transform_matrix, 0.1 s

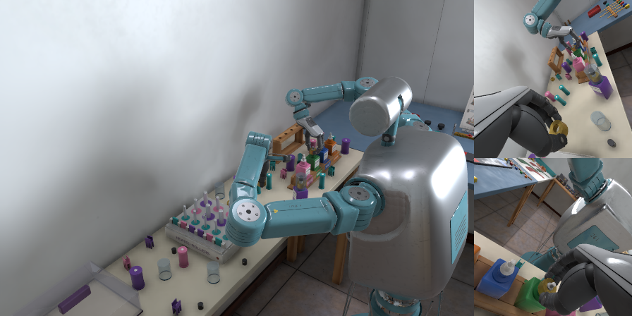R 477 -236 926, 0 0 -100, -97 24 0, 19, tips 15 28 124, 23 63 125, 6 63 125. L 461 154 992, 0 0 -100, -61 80 0, 19, tips 15 -29 124, 24 -63 125, 6 -62 125. Base. Camera -221 1149 1784, 53 -68 -50, -79 -61 -2
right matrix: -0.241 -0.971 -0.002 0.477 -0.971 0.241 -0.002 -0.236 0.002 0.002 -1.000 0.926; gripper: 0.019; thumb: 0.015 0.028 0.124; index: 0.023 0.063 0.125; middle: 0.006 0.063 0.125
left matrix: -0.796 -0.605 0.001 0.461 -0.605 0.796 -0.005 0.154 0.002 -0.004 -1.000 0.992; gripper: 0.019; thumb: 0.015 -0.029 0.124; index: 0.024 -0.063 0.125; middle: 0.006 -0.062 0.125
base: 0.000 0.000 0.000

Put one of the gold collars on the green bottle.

right matrix: -0.635 -0.773 0.006 0.477 -0.773 0.635 -0.002 -0.236 -0.002 -0.006 -1.000 0.925; gripper: 0.005; thumb: 0.017 0.052 0.116; index: 0.021 0.050 0.120; middle: 0.006 0.053 0.121
left matrix: -0.796 -0.605 0.001 0.461 -0.605 0.796 -0.004 0.154 0.002 -0.004 -1.000 0.992; gripper: 0.004; thumb: 0.017 -0.051 0.117; index: 0.022 -0.051 0.121; middle: 0.005 -0.052 0.121
